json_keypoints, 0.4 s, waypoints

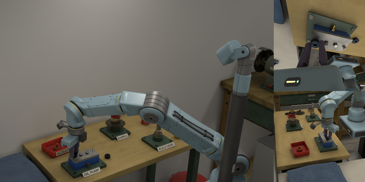R 496 456 86, 0 1 -100, 45 -89 -1, 23. Base. Camera -824 1228 1029, 71 -58 -40, -61 -79 6
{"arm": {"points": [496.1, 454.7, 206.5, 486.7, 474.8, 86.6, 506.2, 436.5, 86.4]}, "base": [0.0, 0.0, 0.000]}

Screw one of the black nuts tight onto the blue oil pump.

{"arm": {"points": [501.4, 452.0, 206.7, 483.9, 476.7, 86.9, 518.5, 429.1, 86.5]}}
